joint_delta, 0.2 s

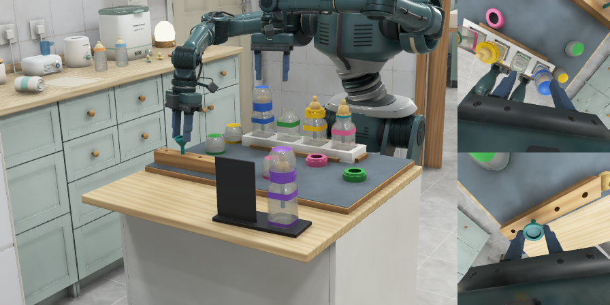R joints 91 21 -103 47 -86 75 42, 654 -221 904, 15 -3 -99, 28 96 2, 39. L joints 107 -1 -92 88 -78 89 -79, 393 -93 1030, 8 1 -100, 23 -97 1, 68. Torso joints 376. Base. Camera 2009 924 1401, -77 -56 -30, -58 81 -4

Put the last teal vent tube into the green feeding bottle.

R528508506515506527499497 L485581466546496477549500 T502 B500500500
